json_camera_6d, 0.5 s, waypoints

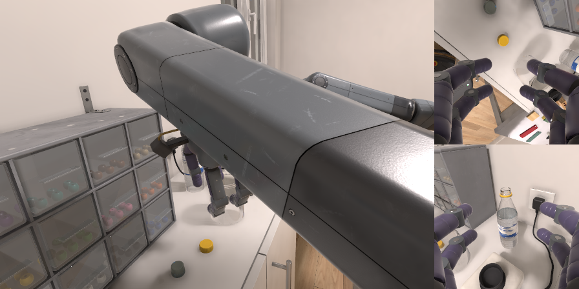R 37 -72 771, -93 35 -9, -20 -26 95, 97, tips 22 -58 176, 22 58 176, -22 58 176, -22 -58 176. L -2 85 462, 3 76 65, -44 -57 69, 49, tips 22 38 175, 22 -31 175, -22 -31 175, -22 31 175. Camera 390, -7 -95 -32
{"right": {"position": [0.037, -0.072, 0.771], "rotation": [-0.309, -0.898, -0.313, -0.195, -0.262, 0.945], "gripper": 0.097, "thumb": [0.022, -0.058, 0.176], "index": [0.022, 0.058, 0.176], "middle": [-0.022, 0.058, 0.176], "ring": [-0.022, -0.058, 0.176]}, "left": {"position": [-0.002, 0.085, 0.462], "rotation": [-0.895, 0.311, -0.320, -0.445, -0.567, 0.694], "gripper": 0.049, "thumb": [0.022, 0.038, 0.175], "index": [0.022, -0.031, 0.175], "middle": [-0.022, -0.031, 0.175], "ring": [-0.022, 0.031, 0.175]}}

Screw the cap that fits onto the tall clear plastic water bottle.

{"right": {"position": [0.010, -0.037, 0.767], "rotation": [-0.218, -0.920, -0.326, -0.128, -0.305, 0.944], "gripper": 0.097, "thumb": [0.022, -0.058, 0.177], "index": [0.022, 0.059, 0.176], "middle": [-0.022, 0.059, 0.176], "ring": [-0.022, -0.058, 0.176]}, "left": {"position": [-0.018, 0.140, 0.534], "rotation": [-0.526, 0.409, -0.746, -0.844, -0.145, 0.516], "gripper": 0.052, "thumb": [0.022, 0.036, 0.176], "index": [0.022, -0.036, 0.176], "middle": [-0.022, -0.036, 0.176], "ring": [-0.022, 0.036, 0.176]}}
